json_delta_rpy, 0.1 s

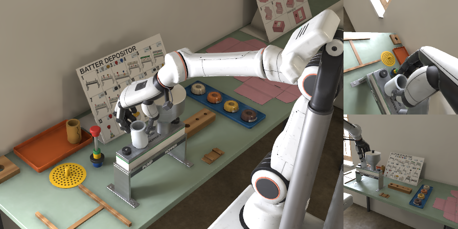R 517 62 255, 4 -13 -99, 90 44 -2, 43, tips 21 35 176, 30 98 178, 6 99 178, -18 93 173, -39 95 156. Base. Camera -334 1040 1276, 48 -65 -60, -79 -61 3

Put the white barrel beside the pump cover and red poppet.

{"arm": {"position": {"x": -0.1, "y": 1.1, "z": -0.9}, "grip": 0.20}}
